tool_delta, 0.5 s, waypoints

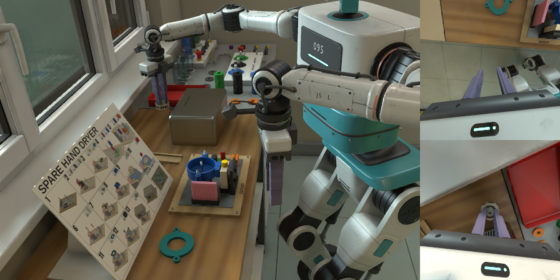R -242 685 1540, -1 100 0, 67 0 74, 20. L 95 566 747, 0 100 0, -4 0 100, 40. Base. Camera 764, -4 50 87, 100 8 0

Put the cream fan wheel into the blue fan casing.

R373427421500500491492 L500500500 B500500500
